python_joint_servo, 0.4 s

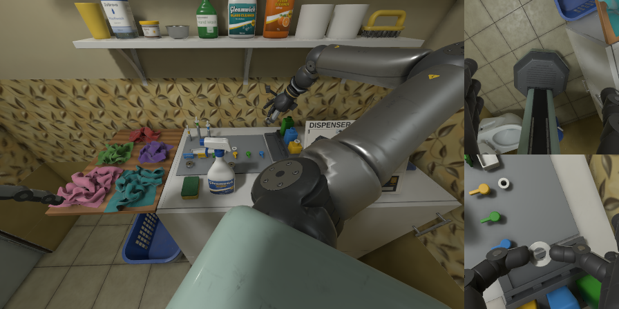R joints 54 132 -67 97 -50 33 150, 270 -729 1035, 49 -1 -87, 25 -96 15, 18, tips 0 -20 129, 23 79 145, 0 15 131, -23 79 145. L joints 143 10 -117 96 -69 50 -98, 484 29 1132, 0 0 -100, 0 -100 0, 126, tips 0 76 145, 23 -74 147, 0 -74 147, -23 -74 147. Torso joints 674. Base. Head -61 42. Camera 93 -75 1406, 36 -64 -68, -87 -49 0
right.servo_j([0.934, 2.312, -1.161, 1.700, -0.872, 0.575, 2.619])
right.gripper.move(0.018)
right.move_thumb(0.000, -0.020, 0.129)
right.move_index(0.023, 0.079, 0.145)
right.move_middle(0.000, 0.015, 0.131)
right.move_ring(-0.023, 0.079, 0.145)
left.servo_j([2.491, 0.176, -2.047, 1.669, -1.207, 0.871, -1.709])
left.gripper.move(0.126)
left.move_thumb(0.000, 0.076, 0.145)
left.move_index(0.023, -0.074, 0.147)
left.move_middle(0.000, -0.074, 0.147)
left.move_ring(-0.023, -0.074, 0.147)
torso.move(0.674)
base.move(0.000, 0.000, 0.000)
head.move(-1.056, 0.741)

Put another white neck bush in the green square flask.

right.servo_j([0.955, 2.365, -1.286, 1.556, -0.821, 0.612, 2.536])
right.gripper.move(0.003)
right.move_thumb(0.000, -0.014, 0.126)
right.move_middle(0.000, 0.008, 0.127)
left.servo_j([2.491, 0.175, -2.048, 1.667, -1.206, 0.871, -1.710])
